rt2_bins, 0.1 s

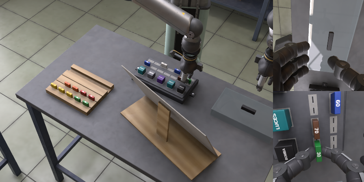R 471 2 928, -11 4 -99, -88 46 11, 2, tips 0 -11 143, 23 78 145, 0 9 146, -23 78 145. L 587 279 1055, -6 3 -100, 89 -45 -7, 29, tips 0 24 145, 23 -23 147, 0 -23 147, -23 -23 147. Base. Camera 1553 -99 2075, -65 -8 -76, -11 99 -1

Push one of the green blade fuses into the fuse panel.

0 128 128 126 128 128 128 255 128 128 128 128 128 128 128 128 128 128 128 128 128 128 128 128 128 128 195 128 128 128 128 128 128 128 128 128 128 128 128 128 128 128
